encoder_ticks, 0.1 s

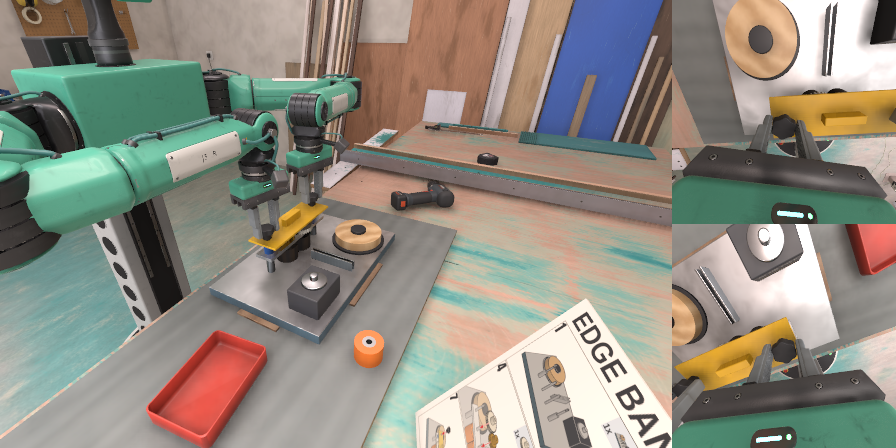R joints 92 26 -90 114 91 -90 -77, 474 -35 952, 1 0 -100, -25 -97 0, 34. L joints 88 42 -85 122 -90 93 65, 476 145 953, 1 0 -100, -24 -97 0, 34. Torso joints 588. Base. Camera 891 -487 1317, -41 75 -51, 88 48 -1
3092,2339,1029,3351,3086,1020,1176,34,3051,2530,1079,3432,1022,3111,2789,34,588,0,0,2048

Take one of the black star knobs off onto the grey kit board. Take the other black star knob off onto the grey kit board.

3092,2336,1037,3350,3092,1009,832,0,3062,2531,1074,3435,1036,3115,3138,0,584,0,0,2048
